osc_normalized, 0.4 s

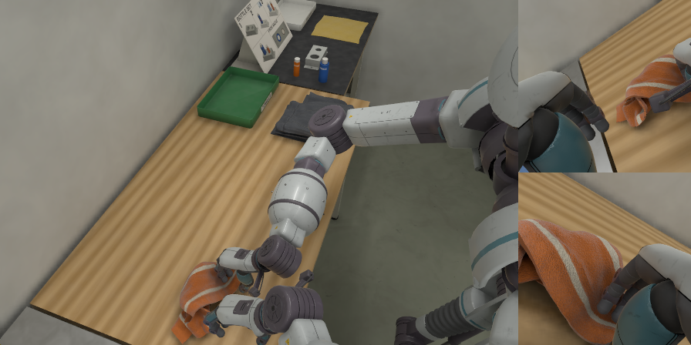R 632 31 35, 8 -3 -100, 92 -38 8, 39, tips 21 28 153, 30 88 154, 5 87 154. L 547 241 187, 0 0 -100, -99 13 0, 71, tips 22 -13 153, 30 -104 155, 6 -104 154. Base. Camera 398 674 1136, 17 -69 -70, -97 -24 0

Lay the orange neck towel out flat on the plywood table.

[-0.002, 0.000, -0.071, 0.000, 0.000, 0.000, 0.35, 0.000, 0.000, 0.000, 0.000, 0.000, 0.000, 0.000, 0.000, 0.000, 0.000, 0.000, 0.000, 0.000, 0.000, 0.000, -0.19, 0.000, 0.000, 0.000, 0.000, 0.000, 0.000, 0.000, 0.000, 0.000, 0.000, 0.000, 0.000]
